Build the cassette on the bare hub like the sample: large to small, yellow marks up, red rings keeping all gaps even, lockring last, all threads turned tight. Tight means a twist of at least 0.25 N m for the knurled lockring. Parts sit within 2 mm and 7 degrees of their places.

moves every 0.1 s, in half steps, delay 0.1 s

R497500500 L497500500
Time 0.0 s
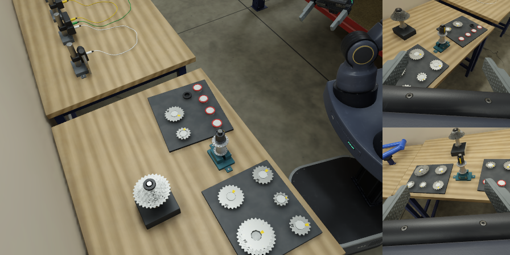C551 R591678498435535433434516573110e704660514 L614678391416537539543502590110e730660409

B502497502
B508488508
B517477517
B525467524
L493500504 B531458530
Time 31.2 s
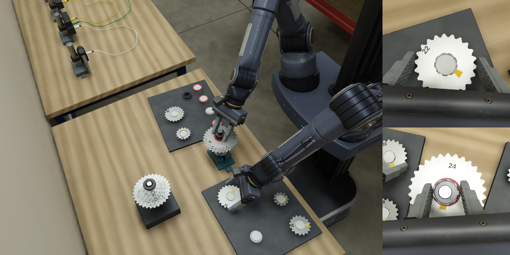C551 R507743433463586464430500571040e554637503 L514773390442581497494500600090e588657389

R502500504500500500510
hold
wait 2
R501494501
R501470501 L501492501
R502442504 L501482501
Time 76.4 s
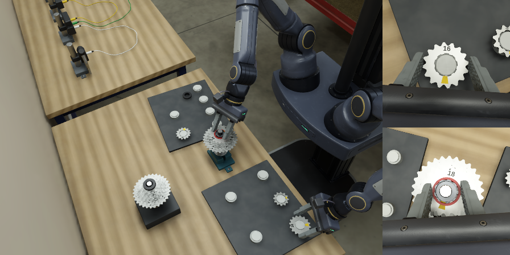C551 R507740433464585462427500569041e537644518 L568772362439579499498500600065e648661370

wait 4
L502498504
hold
hold
R500498503500500500510
L500498503
hold
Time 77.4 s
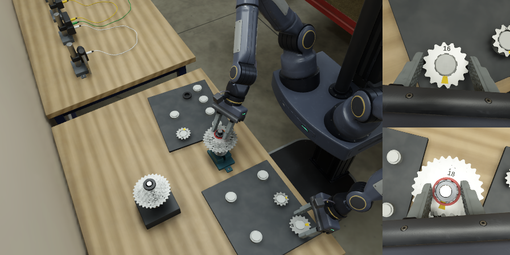C551 R507740433464585462427500569041e537644518 L568772363439579499498500600065e648661370

hold
hold
R503480503 L500494503
R503452503500500500504 L500488503
R485442516500498500500 L502474504
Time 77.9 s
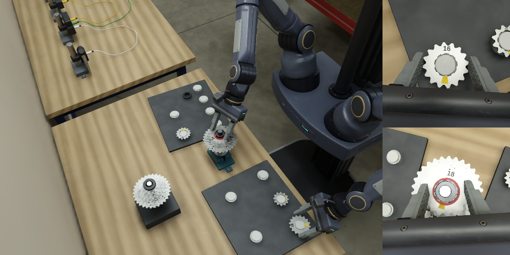C551 R507737433464585462427500569055e538642520 L568772363439579499498500600065e647660371

R461452532499496501508 L499456507
R438476548499494501500 L478446523500496500500
R422500559496490502505 L455444548500488500500
R420524562496490502500 L439448564499484501500
R425540559497490503500 L438450568499484501500
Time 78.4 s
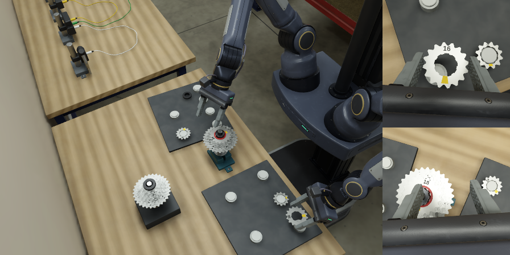C551 R492730444466584459424500564068e536644534 L561760370439579495492500600065e645651378

R433560550497488503500 L437450570500482503500
R443576543497488503500 L434452572500482503500
R453584535497490503500 L434452570497484503500
R458588532497492503500 L435452568497484503500
R467584526499492501500 L435452568500482503500
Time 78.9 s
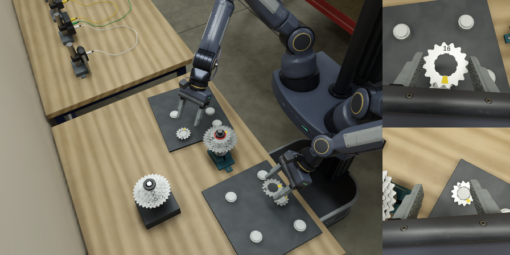C551 R476749455468583453417500556068e523657540 L543747388439578484476501597065e635654375

R475574520499494501500 L435452568500482503500
R485554513499496501500 L437454570499484501500
R497534506 L437456570499486501500e403510510
R500518503 L435458574501486499500e397516515
L437466578501488496500e396518525
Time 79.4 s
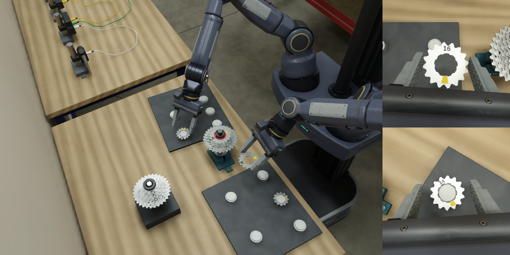C551 R471765459470582451415500553068e517666540 L525735407442577474461501592065e610655377

L438474582503492494500e398520532
L443484584505496491500
L451494578507500490500
L459502566507500493500
L473510546506500494500
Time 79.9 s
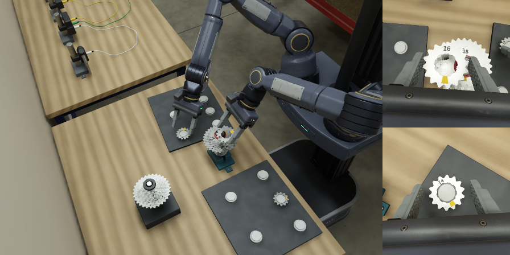C551 R471766459470582451415500553068e517666540 L509730429450583475456501590065e586661387

L486516523
L497514506
hold
hold
hold
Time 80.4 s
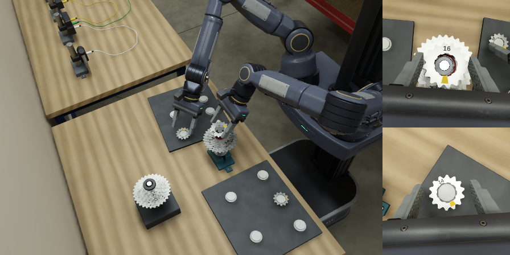C551 R471766459470582451415500553068e517666540 L506733434451584476456500590065e582663389

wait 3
R503498497 L503498497
hold
L504498498
hold
hold
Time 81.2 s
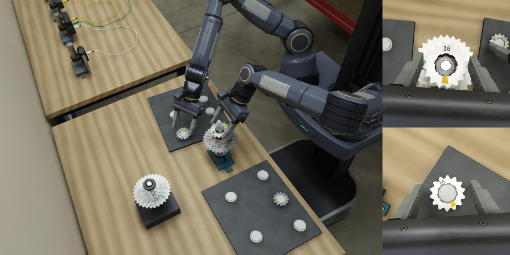C551 R471766459470582451415500553068e517666539 L507733433451584476456500590065e582662388

R503500500 L501500499
R503504500 L503504500
R503508500 L503508500
R503508500 L501510501
R501508499 L501510501
R501508499 L503510500
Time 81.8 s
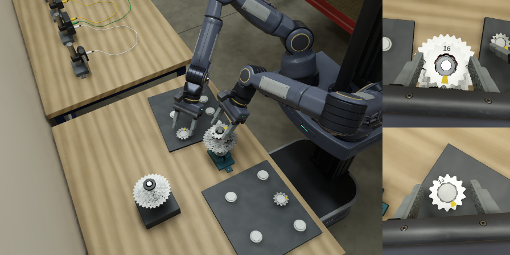C551 R471768459470582451415500553068e516666538 L506735433451584476456500590065e581663388

R501510501 L503508500
R503510500 L503506500
R503508500 L504504501
R503508500
R503508500 L503502500
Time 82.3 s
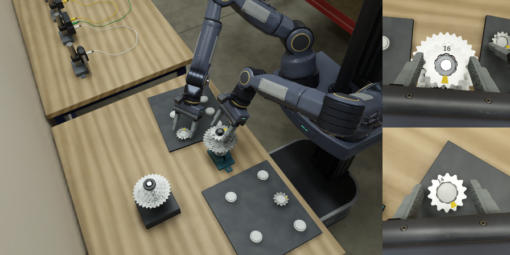C551 R471771459470582451415500553068e515667536 L507738433451584476456500590065e581664388

R501504499 L503502500
R500500500500500500460 L503502500
R503500500500500500460 L503502500496500507500e496506499
R503498500500500500460 L503504500495500511500
R503498500500500500460 L503504500496500510500
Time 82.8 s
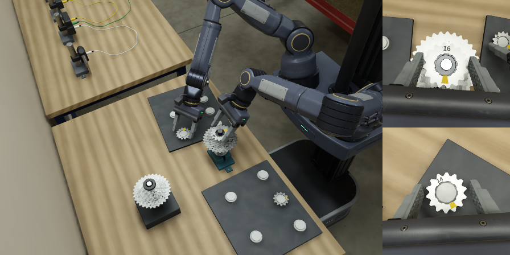C551 R471772459470582451415500553058e515668536 L507739433448582475456500590065e580665388

R501498501500500500490 L503504500496500507500
R503498500500500500490
R503498500500500500490
hold
hold
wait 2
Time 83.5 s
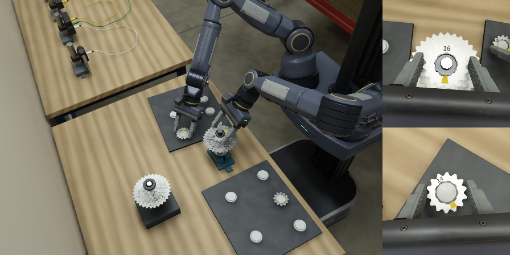C551 R471772459470582451415500553057e515668536 L507739433445579473456500590065e580665389

L503498500500500500510
hold
hold
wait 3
R503496500 L501484501
R503490500 L501458501
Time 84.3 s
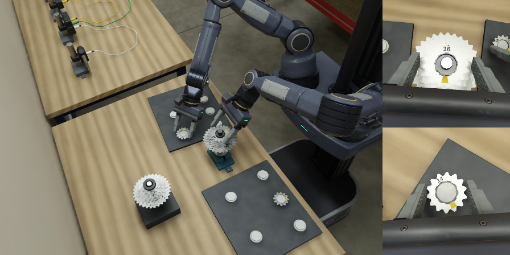C551 R471772459470582451415500553057e515668536 L507739433445579473456500590075e580664389

R503474500 L512446490500500500496
R504456498 L532448472501504499500
R511440494500510500500 L551468455501508499491
R522426485500524500500 L568492440501512499500e591480454
R532418478503532500500 L575512433501512499496e598486455
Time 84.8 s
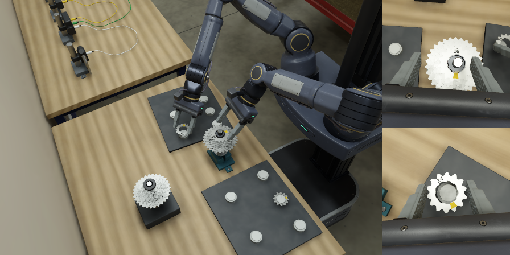C551 R472761458468582453418501557057e521658535 L514728426445580475459500591066e597656382

R536416476504536498500 L576522432501512496500e604486463
R536422479503538497500 L572530436501514496500e598490475
R535424478501538499500 L569540439501514496500e591494479
R538428475501538499500 L565548440500512497500e582500484
R542440473501538499500 L559556443500512497500e567508484
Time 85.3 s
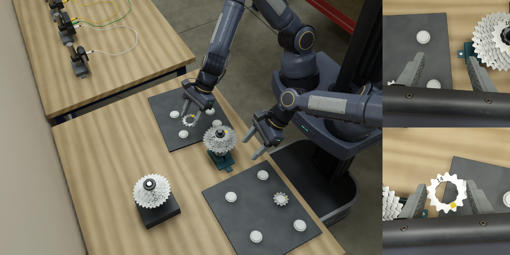C551 R481740452455583468442500581057e539642524 L534737408445582484471500596062e624654375

R547452468501538499500 L559562443501512496500e562514484
R553464462501536499500 L557560446501512496500e555518483
R560478460501536496500 L555560448500512497500e552522483
R565490454501536496500 L557562446500512497500e551524485
R563500457500532497500 L548556455500510497500e541526483
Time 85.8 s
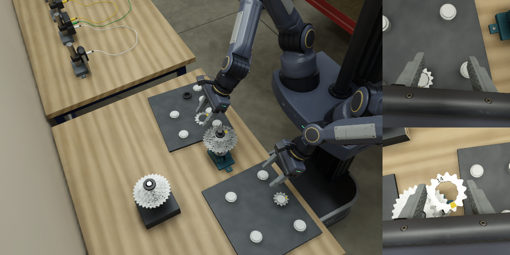C551 R496730441449585486474500597057e546639511 L549754393445583491483500599062e639659371

R554504463500528500500 L539550465500508497500e528530479
R539510474500520500500 L525542477500506497500e518532478
R519516488500510497500 L511528491e507532479
R507514498 L501516501e501522484
Le498510493
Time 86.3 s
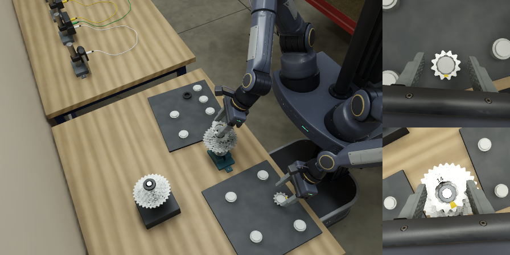C551 R506732433449586497493500600057e548641501 L556765386446584494489500599062e644667366

hold
R501498501
L501498501
R500502503499502501500 L501502501
R500506503 L501506501
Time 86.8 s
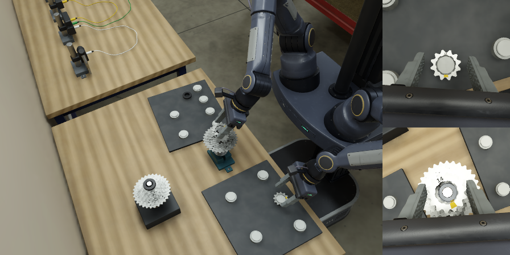C551 R506733433448586496494500600057e548641501 L556766386447584494489500599062e644667365

R501508501 L500508503
R501508501 L500508503
R500508503 L500508503
R502510504500502500500 L503510503
R500508503 L501510501
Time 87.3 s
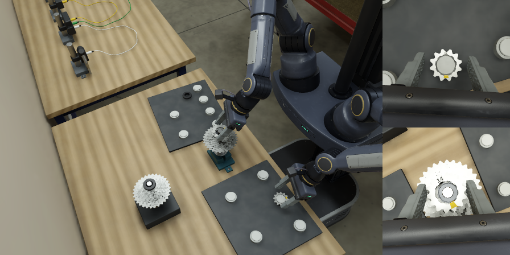C551 R506736433448586497494500600057e548642499 L556769386447584494489500599062e644671363

R501506501 L500510503
L500508503
R502502504 L500508503
R502502504 L501506501
hold
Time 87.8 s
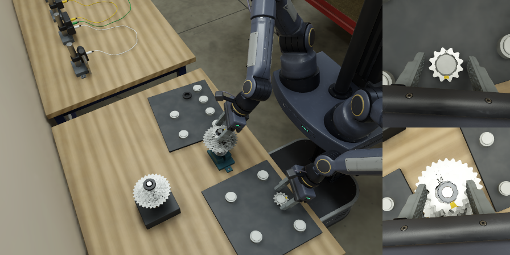C551 R506737433448585497494500600057e548642499 L556772386447584494489500599062e643675361

R503504503501500501500 L500500503499500501460
R501506501500500506500 L500498503499500501460
R500498503500500500500 L501498501500500500460
R500498503499500499500
L500498503500500500460
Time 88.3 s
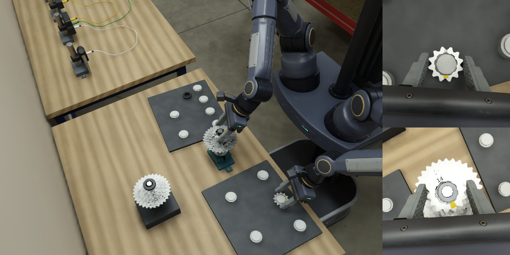C551 R506737433447585497495500600057e548642498 L556772386446584494489500599050e644675361

L500498503500500500460
L500498503500500500460
hold
hold
R500496503500498497500
R499496501500498492500
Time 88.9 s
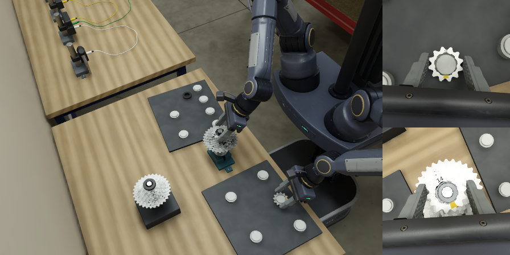C551 R506737433447585497494500600057e548642498 L556772386446584494489500599049e644675361

R500496500500498492500
R501500501
hold
R503502503
hold
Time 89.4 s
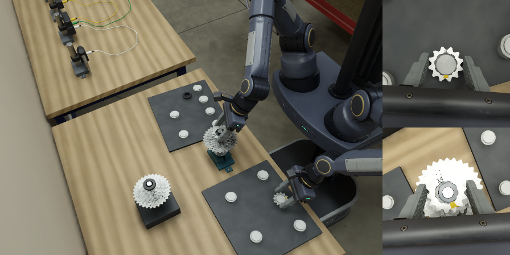C551 R506737433450587496493500600057e547642499 L556772386446584494489500599049e644675361

R503502503
R502504504500500503500
R502504504500500506500
R500498503500500500500
R500498503499500499500
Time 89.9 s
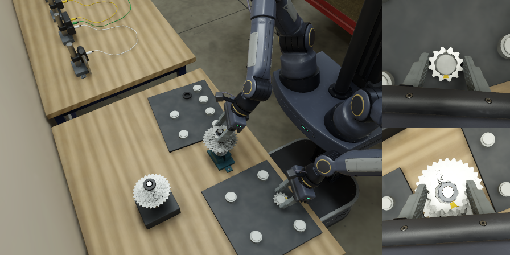C551 R506737433449586497493500600057e547642499 L556772386446584494489500599049e644675361

hold
R500498503
hold
hold
R500490503501500499500
R502482504501500496500
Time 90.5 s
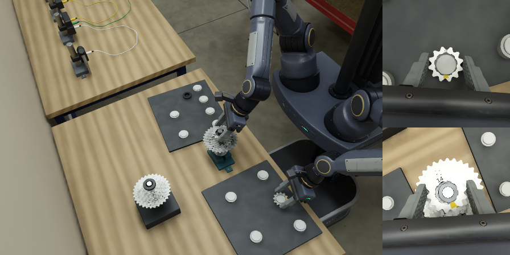C551 R506737433449586497493500600057e547642499 L556772386446584494489500599049e644675361

R503480503
R503484503
hold
hold
R500498503
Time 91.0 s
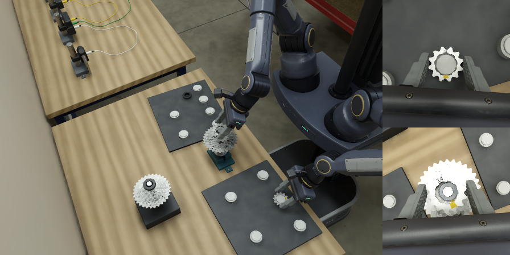C551 R506734433450587497493500600057e547641501 L556772386446584494489500599049e644675361

hold
R500498503500502500500
hold
R500502503
R500506503
R499510504500500497500
R499510504
